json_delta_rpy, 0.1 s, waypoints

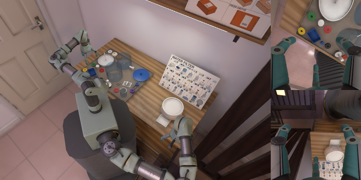R 403 -248 239, 0 0 -100, 0 100 0, 142, tips 0 -82 147, 71 41 147, -71 41 147. L 64 693 201, 0 0 -100, 100 9 0, 121, tips 0 69 147, 59 -34 147, -59 -34 147. Base. Camera 68 -513 1268, 19 56 -81, 94 -35 -2

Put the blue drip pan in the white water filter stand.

{"right": {"position": {"x": 0.4, "y": -0.9, "z": -0.3}, "rotation": {"roll": 0.1, "pitch": -0.1, "yaw": 0.0}}, "left": {"position": {"x": 0.1, "y": 0.0, "z": 0.0}, "rotation": {"roll": 0.4, "pitch": 0.0, "yaw": -0.3}, "grip": 0.74, "thumb": {"thumb_x": 0.0, "thumb_y": -5.1, "thumb_z": 1.1}, "index": {"index_x": -13.7, "index_y": 8.0, "index_z": 1.0}, "middle": {"middle_x": 13.7, "middle_y": 8.0, "middle_z": 1.0}}, "base": {"forward": 0.2, "left": -0.6, "turn_left": 0.0}}
